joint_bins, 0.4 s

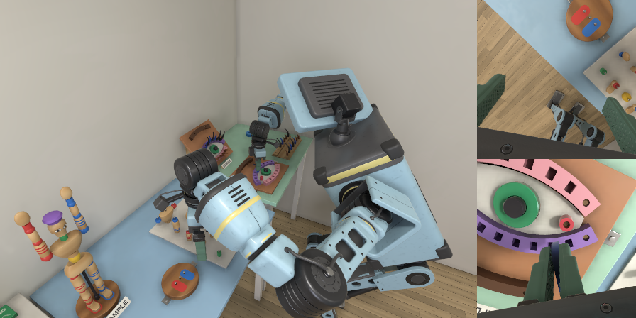R joints -25 141 61 116 106 -72 -134, 469 -176 823, 0 -1 -100, -39 92 -1, 8. L joints 150 64 -86 91 -79 114 -130, 501 427 997, 1 0 -100, 34 -94 0, 110. Torso joints 263. Base. Camera 299 818 1492, 22 -82 -53, -97 -26 -1

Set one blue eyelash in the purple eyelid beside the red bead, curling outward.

109 133 141 123 117 125 129 0 127 128 128 128 128 127 128 255 129 128 128 128
